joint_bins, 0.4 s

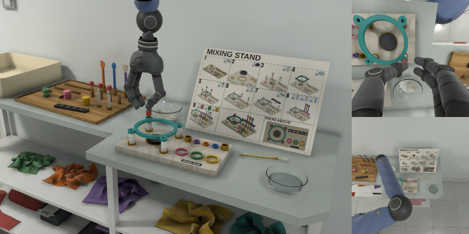R joints 109 44 -122 103 -67 12 37, 753 -301 116, -3 6 -100, -34 94 6, 13, tips 0 -17 175, 15 18 178, -15 19 178. Torso joints 742. Base. Camera 134 -1137 518, 62 68 -40, 75 -66 3

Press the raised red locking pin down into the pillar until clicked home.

125 127 128 127 130 126 128 33 128 126 129 128 128 128 128 128 128 128 128 128 128
